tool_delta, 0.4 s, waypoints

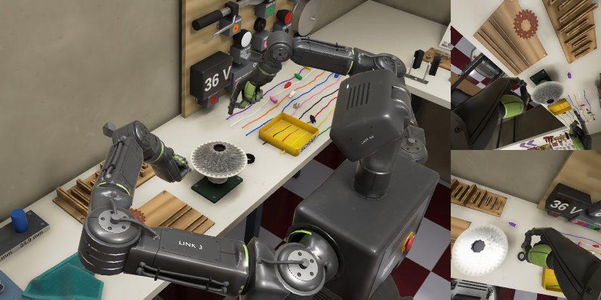R 111 878 1241, 3 91 -42, -58 36 73, 0, tips 33 78 95, 28 110 122, 5 41 64, -10 37 59, -22 37 54. L -51 842 1010, 62 21 75, 4 -97 23, 0, tips 32 -78 94, 29 -110 121, 5 -40 64, -10 -37 59, -22 -38 55. Base. Camera 1067, 3 63 77, 100 -5 0

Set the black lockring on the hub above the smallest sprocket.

R478509508473475465500t500500500i500500500m500499500r500500501l500500500 L497492469500498500500t500500500i500500500m500500501r500500500l500501500 B500500500
